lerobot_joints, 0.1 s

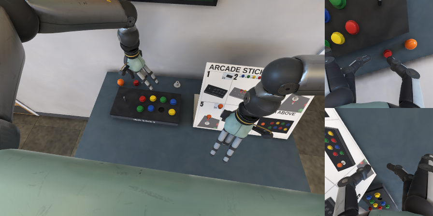R joints 102 47 -115 137 -72 -6 18, 357 -200 924, 0 1 -100, -94 35 0, 37, tips 0 -28 145, 23 98 133, 0 26 146, -23 98 133. L joints 95 27 -113 78 -70 8 27, 604 202 891, -1 1 -100, 41 91 0, 37, tips 0 28 145, 23 -103 129, 0 -26 146, -23 -103 129. Torso joints 765. Base. Head 8 60. Camera 122 9 1474, 49 7 -87, 14 -99 0
{"right_j1.pos": 102.2, "right_j2.pos": 46.8, "right_j3.pos": -114.9, "right_j4.pos": 137.1, "right_j5.pos": -72.5, "right_j6.pos": -6.3, "right_j7.pos": 18.1, "right_grip.pos": 29, "right_thumb_x.pos": 0.0, "right_thumb_y.pos": -27.9, "right_thumb_z.pos": 144.6, "right_index_x.pos": 23.0, "right_index_y.pos": 98.4, "right_index_z.pos": 132.8, "right_middle_x.pos": 0.0, "right_middle_y.pos": 26.4, "right_middle_z.pos": 146.2, "right_ring_x.pos": -23.0, "right_ring_y.pos": 98.0, "right_ring_z.pos": 133.2, "left_j1.pos": 94.7, "left_j2.pos": 27.3, "left_j3.pos": -113.4, "left_j4.pos": 77.7, "left_j5.pos": -70.4, "left_j6.pos": 8.4, "left_j7.pos": 26.9, "left_grip.pos": 29, "left_thumb_x.pos": 0.0, "left_thumb_y.pos": 28.1, "left_thumb_z.pos": 145.0, "left_index_x.pos": 23.0, "left_index_y.pos": -102.6, "left_index_z.pos": 129.2, "left_middle_x.pos": 0.0, "left_middle_y.pos": -26.4, "left_middle_z.pos": 146.5, "left_ring_x.pos": -23.0, "left_ring_y.pos": -102.6, "left_ring_z.pos": 128.8, "t1.pos": 764.6, "forward.pos": 0.0, "left.pos": 0.0, "turn_left.pos": 0.0, "pan.pos": 8.0, "tilt.pos": 59.9}

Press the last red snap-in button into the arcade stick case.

{"right_j1.pos": 102.2, "right_j2.pos": 46.8, "right_j3.pos": -114.9, "right_j4.pos": 137.1, "right_j5.pos": -72.5, "right_j6.pos": -6.3, "right_j7.pos": 18.1, "right_grip.pos": 29, "right_thumb_x.pos": 0.0, "right_thumb_y.pos": -28.1, "right_thumb_z.pos": 144.6, "right_index_x.pos": 23.0, "right_index_y.pos": 101.7, "right_index_z.pos": 129.5, "right_middle_x.pos": 0.0, "right_middle_y.pos": 26.1, "right_middle_z.pos": 146.2, "right_ring_x.pos": -23.0, "right_ring_y.pos": 102.2, "right_ring_z.pos": 129.1, "left_j1.pos": 93.3, "left_j2.pos": 26.4, "left_j3.pos": -112.6, "left_j4.pos": 72.2, "left_j5.pos": -71.0, "left_j6.pos": 9.1, "left_j7.pos": 31.2, "left_grip.pos": 29, "left_thumb_x.pos": 0.0, "left_thumb_y.pos": 27.6, "left_thumb_z.pos": 144.7, "left_index_x.pos": 23.0, "left_index_y.pos": -103.0, "left_index_z.pos": 129.3, "left_middle_x.pos": 0.0, "left_middle_y.pos": -27.0, "left_middle_z.pos": 146.4, "left_ring_x.pos": -23.0, "left_ring_y.pos": -102.7, "left_ring_z.pos": 128.7, "t1.pos": 764.6, "forward.pos": -0.1, "left.pos": -0.1, "turn_left.pos": 0.0, "pan.pos": 7.9, "tilt.pos": 59.7}
